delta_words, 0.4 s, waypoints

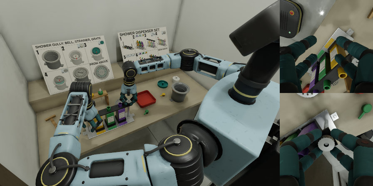R -28 634 636, 0 100 0, 100 0 0, 14, tips 18 -15 131, 19 15 131, -19 15 131, -19 -15 131. L -199 609 438, 0 100 0, -90 0 44, 31, tips 18 23 131, 19 -24 131, -19 -25 131, -19 24 131. Base. Camera 778, 4 66 75, 100 -6 0

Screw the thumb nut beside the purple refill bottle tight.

R up 2 away 1 tipaway 0 close 14t500508500i500491500m500492500r500508500 L right 0 tipaway 0 open 1t500500500i500500500m500500500r500500500 B500500500
